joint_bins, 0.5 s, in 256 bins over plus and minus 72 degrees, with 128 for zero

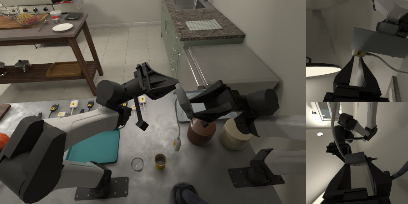R joints 33 -26 158 -83 29 22, 195 -26 284, -17 93 32, -97 -9 -24, 44. L joints 31 -17 144 -80 40 108, 215 24 369, 1 -90 43, 30 -41 -86, 15. Camera -93 99 640, 67 -3 -74, -7 -100 -3

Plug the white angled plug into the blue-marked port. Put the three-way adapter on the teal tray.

126 132 128 121 127 133 114 128 128 128 130 129 127 51
